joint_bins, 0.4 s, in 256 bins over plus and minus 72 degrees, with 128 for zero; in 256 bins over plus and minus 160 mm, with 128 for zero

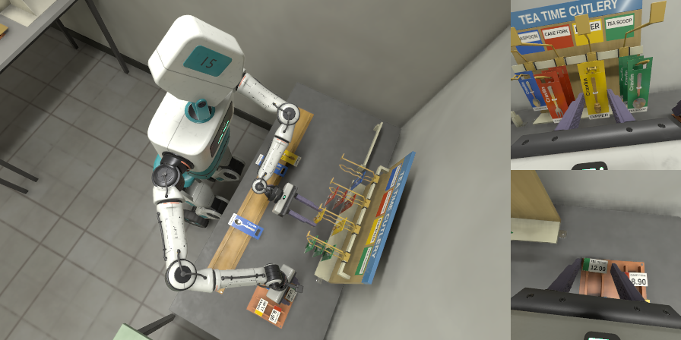R joints 92 61 -111 86 72 -50 46, 600 -429 36, 45 -9 -89, -20 -98 0, 73. L joints 83 -9 -114 86 1 -87 114, 589 -131 159, 98 -13 -13, -13 -99 0, 55. Torso joints 297. Base. Camera 385 -461 1311, -7 35 -93, 94 34 5

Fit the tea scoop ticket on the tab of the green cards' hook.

125 127 127 126 127 131 129 114 128 126 128 114 129 140 128 104 128 128 128 128
